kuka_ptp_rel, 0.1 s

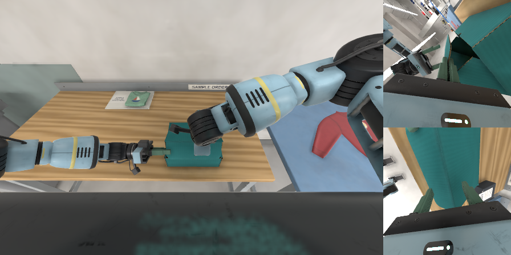R joints 113 15 -114 120 67 -74 20, 393 -32 194, 40 0 -92, 92 0 40, 69. L joints 82 49 -119 97 -155 -48 63, 381 97 150, 1 -100 -1, 85 1 -53, 2. Torso joints 505. Base. Head 0 50. Camera 107 0 626, 64 0 -77, 0 -100 0

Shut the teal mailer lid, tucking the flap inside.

R: PTP_REL {A1 -0.38, A2 0.20, A3 0.00, A4 -0.80, A5 0.71, A6 0.52, A7 -1.12}
R: GRIP(72.9)
L: GRIP(3.0)
